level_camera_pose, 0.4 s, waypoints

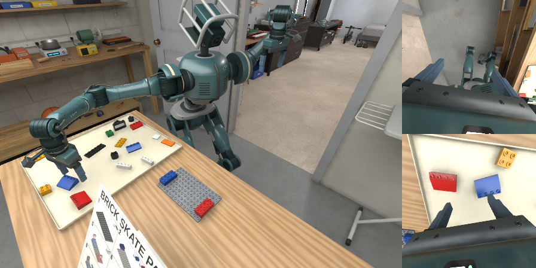R -468 553 493, 1 100 1, -93 0 37, 82. L 320 305 918, 0 100 0, -85 0 -52, 110. Base. Camera 626, 0 60 80, 100 0 0
R383638373501600501407500537082 L580576479500600500415500448110 B500500500

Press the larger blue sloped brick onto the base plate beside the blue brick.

R370642376500600501406500533082
